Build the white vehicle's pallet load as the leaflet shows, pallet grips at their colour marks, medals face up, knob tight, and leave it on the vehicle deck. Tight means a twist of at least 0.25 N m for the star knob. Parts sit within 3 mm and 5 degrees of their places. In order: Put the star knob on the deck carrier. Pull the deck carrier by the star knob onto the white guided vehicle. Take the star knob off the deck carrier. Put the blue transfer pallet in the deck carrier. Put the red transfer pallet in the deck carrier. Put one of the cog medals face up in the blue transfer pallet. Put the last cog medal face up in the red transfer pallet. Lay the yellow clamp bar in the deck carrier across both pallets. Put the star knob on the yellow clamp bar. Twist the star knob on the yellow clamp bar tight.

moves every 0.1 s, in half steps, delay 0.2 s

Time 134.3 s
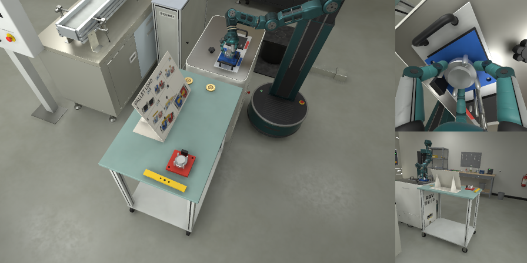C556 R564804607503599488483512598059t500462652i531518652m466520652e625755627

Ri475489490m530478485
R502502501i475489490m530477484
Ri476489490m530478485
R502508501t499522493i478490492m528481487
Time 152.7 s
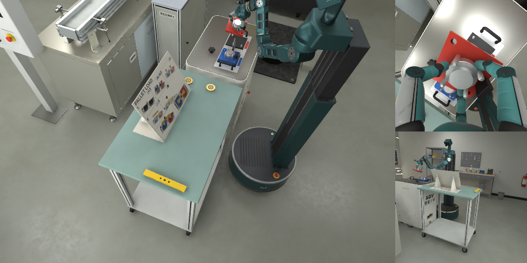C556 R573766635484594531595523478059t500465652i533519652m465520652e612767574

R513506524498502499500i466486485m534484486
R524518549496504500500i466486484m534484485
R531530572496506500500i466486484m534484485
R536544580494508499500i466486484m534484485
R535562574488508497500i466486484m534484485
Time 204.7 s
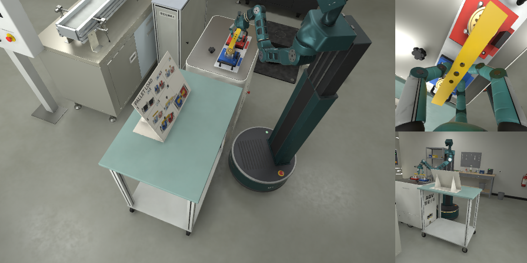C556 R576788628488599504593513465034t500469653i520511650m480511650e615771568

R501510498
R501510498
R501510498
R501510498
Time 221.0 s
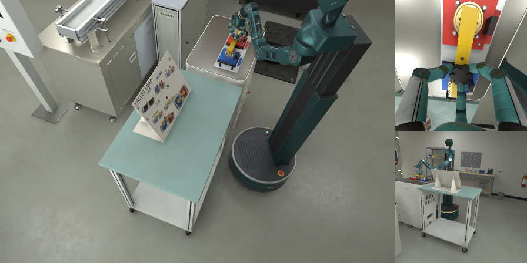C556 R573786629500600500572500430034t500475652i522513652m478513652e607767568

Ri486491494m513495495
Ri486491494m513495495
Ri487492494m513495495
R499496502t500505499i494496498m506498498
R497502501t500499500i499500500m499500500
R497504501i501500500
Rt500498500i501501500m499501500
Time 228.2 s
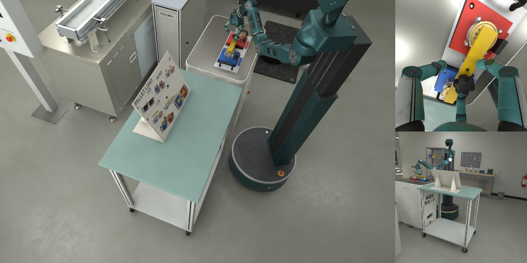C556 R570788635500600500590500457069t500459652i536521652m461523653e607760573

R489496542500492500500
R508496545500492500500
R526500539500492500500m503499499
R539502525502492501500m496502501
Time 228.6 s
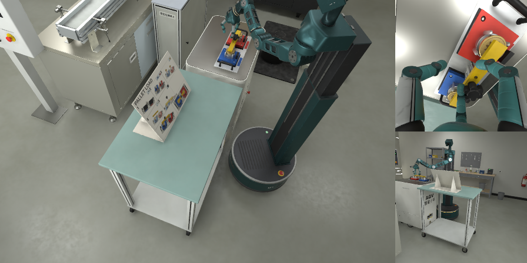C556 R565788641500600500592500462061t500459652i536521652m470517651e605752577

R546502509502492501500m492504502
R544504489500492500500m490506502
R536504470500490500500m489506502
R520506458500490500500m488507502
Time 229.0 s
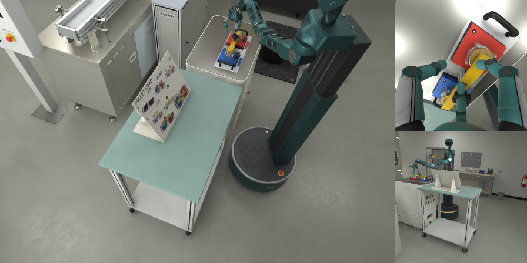C556 R571787647500600501594501466059t500459652i536521652m474515650e608748580

R505506452498492499500m488507502
R489506456498492499500m490506502
R474504461498492499500
R465504470500492500500m493504501
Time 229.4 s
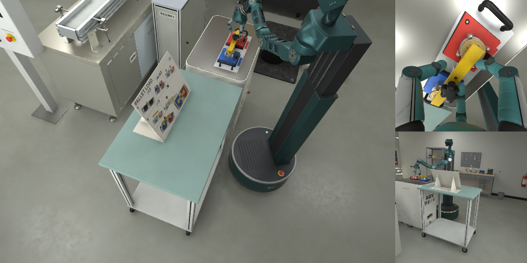C556 R577787642500600501596501471063t500459652i536521652m468519652e611756577

R467502481500494500500m499500500
R474500489499494502500m504498499
R478500494499494502500m507496499
R475498499500494500500m508495499
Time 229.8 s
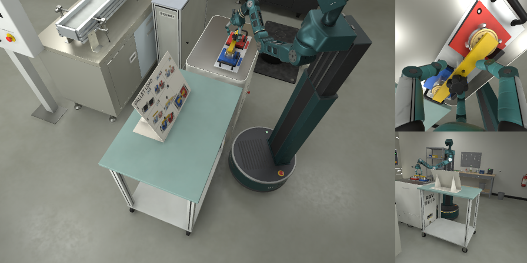C556 R572788635500600501597500477073t500459652i536521652m455526653e609759575

R467498504500492500500m510494499
R462498512500492500500m512493499
R465498523500492500500m514492498
R477498538500492500500m515491498
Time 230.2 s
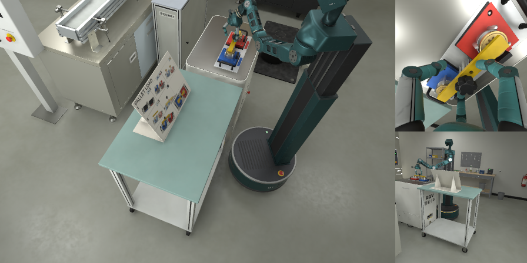C556 R568788634500600500598500481073t500459652i536521652m455526653e607757575

R493498547502492501500m515491497
R515496546502492501500m512493497
R535500539502492501500m509495498
R547502523500492500500m503499500
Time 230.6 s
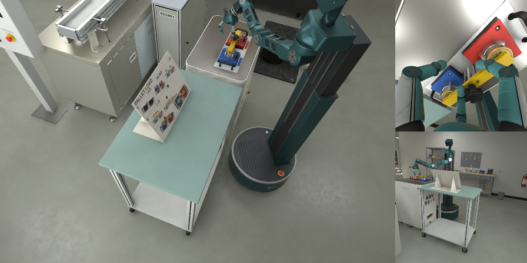C556 R562789639500600499599500487068t500459652i536521652m462522653e603746579

R549504504500490500500m497502501
R542504483500490500500m494504502
R530504469500490500500m491505502
R516504458500492500500m490506503
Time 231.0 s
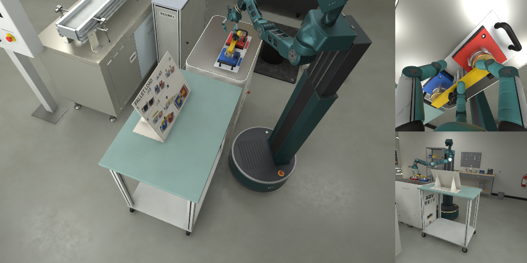C556 R568788646500600500600500491057t500459652i536521652m476514650e607741582

R503506453500492500500m488507503
R487504455498492499500m486508503
R473504459497492501500m485509502
R465504465497492501500m489507501
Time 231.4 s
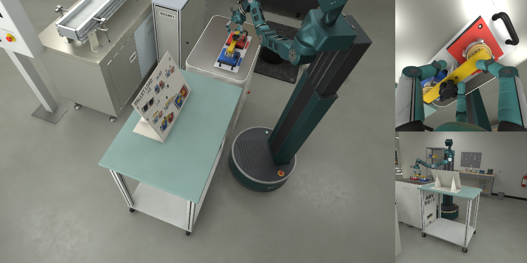C556 R574788642500600501600500497059t500459652i536521652m474515650e611751579

R463506473497494501500m494503501
R459506475497494501500
R453506474499496502500m499501501
R461502484502494501500m506497500
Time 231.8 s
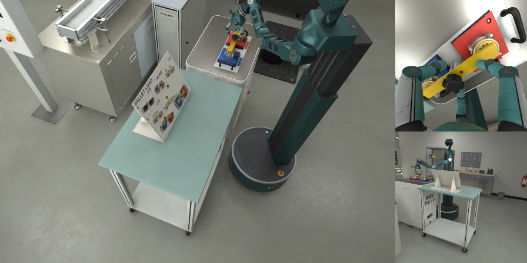C556 R573788636500600501600500504070t500459652i536521652m459523652e609753578

R476500493500492500500m507496499
R485498494500488500500m509495499
R489498484500486500500t500501500m501499499
R517496482500486500500t500500501
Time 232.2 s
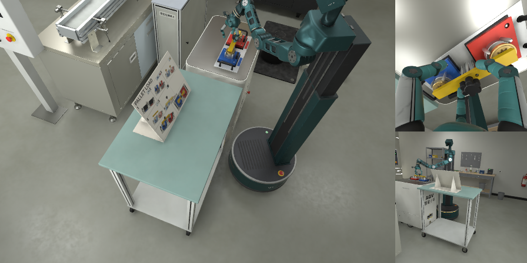C556 R564789632500600501599500510072t500459652i536521652m457525654e605753576

R557492487500486500500t500504499i495497499m504498498
R563494496498490499500t500509498i489494498m510494498
R535496500t500501500i500500501m501500500
R507500500498498499500t500500501i500500501m502499501
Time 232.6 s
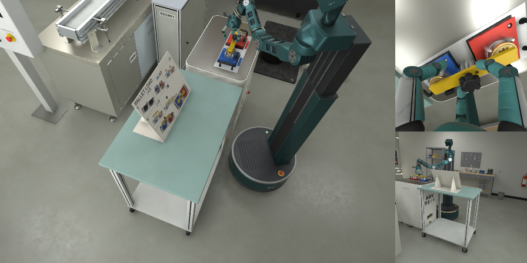C556 R568788630500600501598500520069t500460653i535520652m459524652e607756576

Rt500498501i502501501m500500501
R497500498t500504499i494496498m507496499
Rt500499500i500500501m502499500
Rt500499500i501501500m503498500
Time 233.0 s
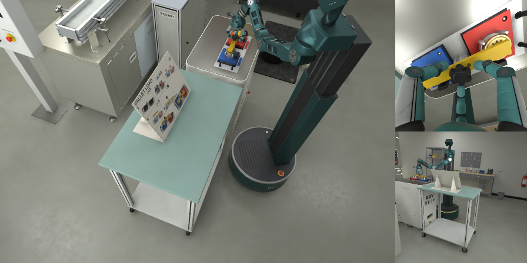C556 R573787630500600500598500522061t500463652i532519652m463521652e609756576

Ri503502501
Rt500500501i499500500m501500500
R498500499500510500500t500501500m501499500
R499500497500524500500t500505499i493496498m505497499
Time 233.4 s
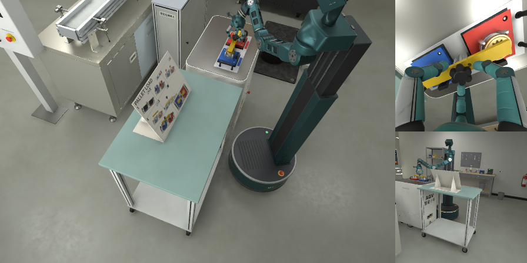C556 R573787630500600500598500522058t500463652i532518652m467519652e609756576

R502498497499534502500t500501500i499500500m502499500
R504496498499540502500i501501500
R503498499500538500500t500499501
R501500498500534500500
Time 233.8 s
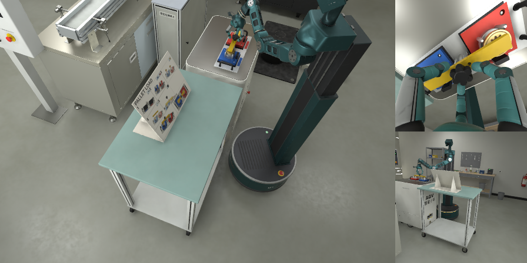C556 R573787629500600500600500508050t500466652i528516651m470517652e610759575

R501500498500522500500
hold
hold
hold
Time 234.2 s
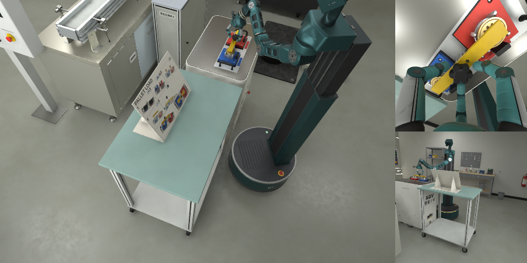C556 R573787629499600500599501485054t500465653i530518652m470517652e610762573

R498500499t500505499i497498500m503498500
R497500501501500498500t500510499i492496500m508496500
R497498501501510498500t500512500i490494500m510494500
R500498500500520500500t500510500i490494500m509495500
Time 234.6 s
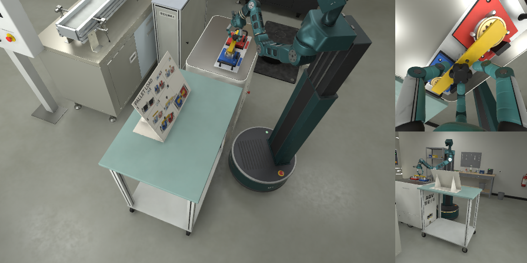C556 R573787629499600500599501484053t500466653i530517652m470517652e610762572

R501500498500524500500t500504499i494496498m506496498
R503502499500526500500t500512493i484491491m517490491
R503502499500526500500t500521488i474485483m527484483
R501500498500526500500t500522488i472484482m528484482
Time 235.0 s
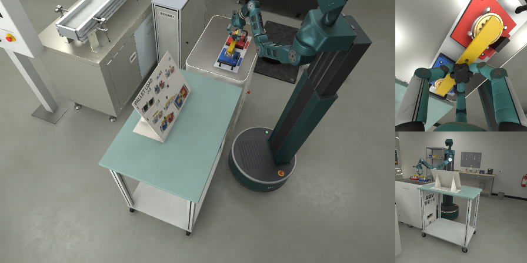C556 R573787629500600500597500474037t500474653i523513653m476514653e609763572

R501498498500518500500
Ri473484484
Rt500521490
Rm528484483
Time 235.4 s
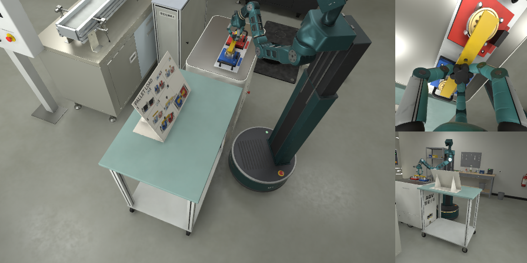C556 R573787629500600500592500461034t500476651i522513651m478513652e609765570

Rt500516493i479488489m522487489
Rt500506498i492496497m508495497
Rt500499500i501500500m499500500
Rt500499500
Rt500499500i501501500m499501500
Rt500498500i501501500m499501500
Rt500495500i504502500m495503500
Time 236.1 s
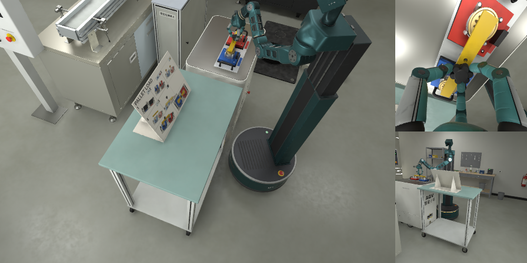C556 R573787629500600500592500460039t500473652i524514652m476514652e609765570

Rt500492500i506503500m494503500
R500500500t500493500
Rt500496500
hold
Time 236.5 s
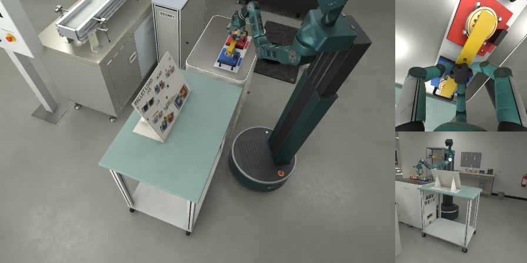C556 R573787629500600500591500459050t500467652i529517652m471517652e609765570

hold
R500480500t500496500i503502500m496502500
R500462500
R501446498506500501500
R504444493511500504500t500497500i503502500m497502500
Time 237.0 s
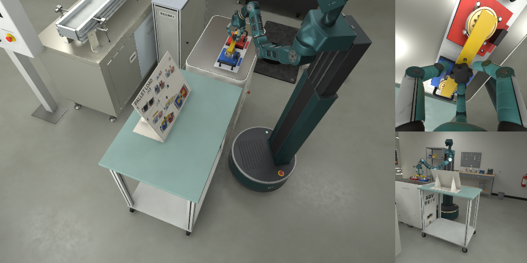C556 R573786629500600500591500459055t500464652i531518652m469518652e609765570

R504442489520500510500t500493500i506504500m494503500
R506444485527500514500
R509440482527500514500
R511434481525500513500
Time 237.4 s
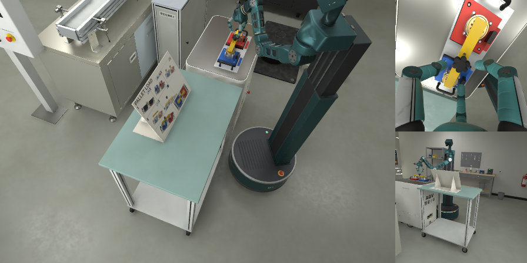C556 R573776629498600506591504459064t500460652i535520652m465520652e609763571

R509442485518500509500
R506460490510500506500
R503478495505500503500
hold
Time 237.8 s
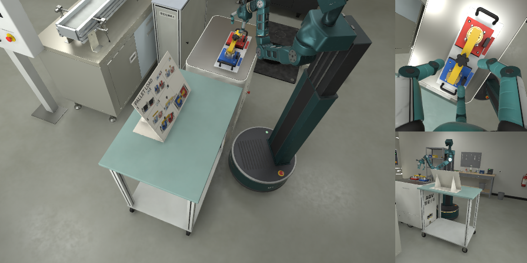C556 R575762625488596526590521462074t500454652i539523652m461523652e610766570

hold
hold
hold
hold
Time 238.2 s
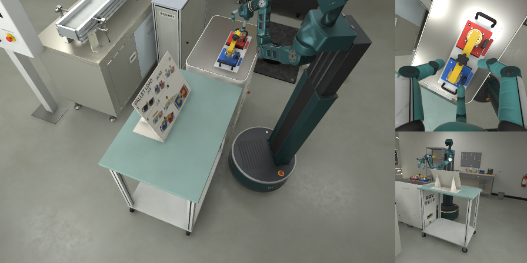C556 R575759625487595528589524462074t500454652i539523652m461523652e610765570

hold
hold
hold
hold
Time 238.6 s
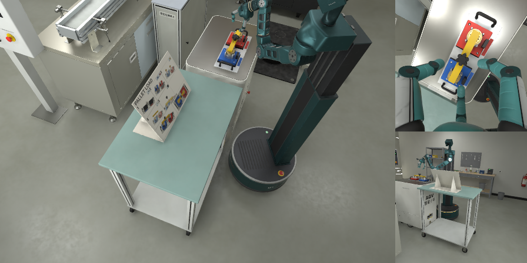C556 R575759625487595528590524462074t500454652i539523652m461523652e610765570

hold
hold
hold
hold
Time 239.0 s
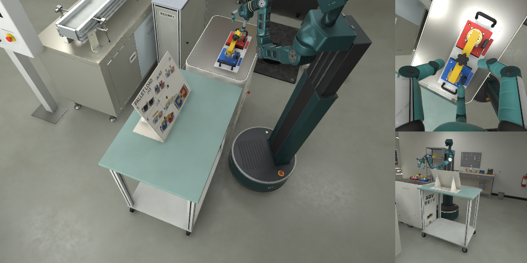C556 R575759625487595528590524462074t500454652i539523652m461523652e610765570

done
